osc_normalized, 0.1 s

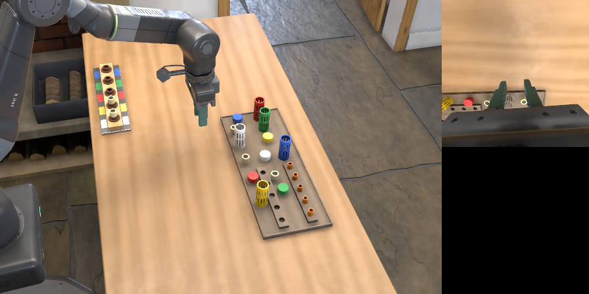R 607 111 111, 0 0 -100, 0 100 0, 32. Base. Camera 359 -895 1040, 20 68 -71, 96 -28 0

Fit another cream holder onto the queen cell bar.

[0.106, -0.112, -0.014, 0.000, 0.000, 0.000, 0.42, 0.000, 0.000, 0.000]
